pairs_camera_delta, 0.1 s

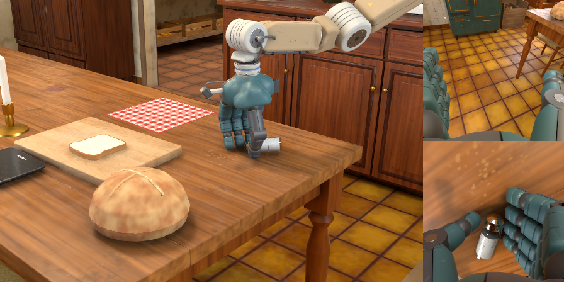R 93 3 1310, 5 92 40, -27 -37 89, 38, tips 0 -35 180, 43 29 184, 14 29 184, -14 29 184, -43 29 184. L 640 135 812, -88 41 -23, -40 -40 82, 156, tips 0 97 180, 43 -93 183, 14 -93 183, -14 -93 183, -43 -93 183. Camera 1280, 0 -93 -37

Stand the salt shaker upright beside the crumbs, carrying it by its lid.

R: position x=+0 y=+2 z=+2 grip=-20 thumb thumb_x=+0 thumb_y=+12 thumb_z=+0 index index_x=+0 index_y=-11 index_z=+0 middle middle_x=+0 middle_y=-11 middle_z=+0 ring ring_x=+0 ring_y=-11 ring_z=+0 little little_x=+0 little_y=-11 little_z=+0 | L: position x=+0 y=+0 z=+0 rotation rx=+0.0 ry=+0.0 rz=+0.1
